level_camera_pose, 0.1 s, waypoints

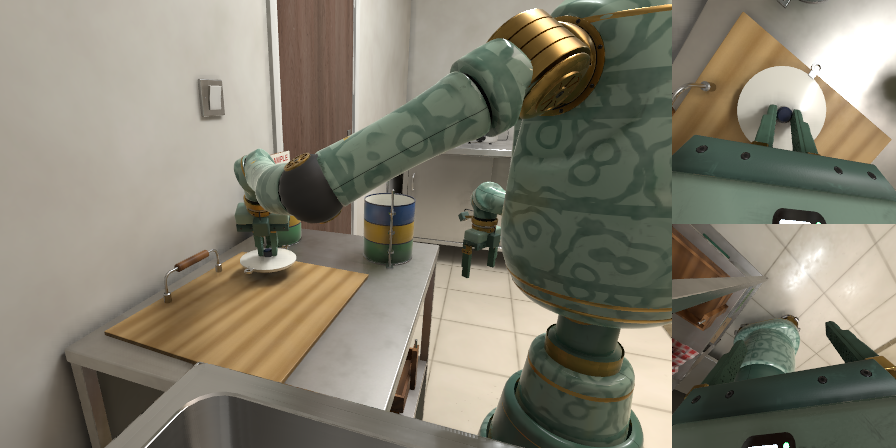R 413 479 1041, 0 100 0, 81 0 59, 110. L -159 342 845, -1 94 34, 100 0 3, 21. Base. Camera 1251, 0 31 95, 100 0 0
R603620510500600500581500559110 L460586461499594534600500503021 B500500500

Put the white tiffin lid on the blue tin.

L474574467500594533600500502000
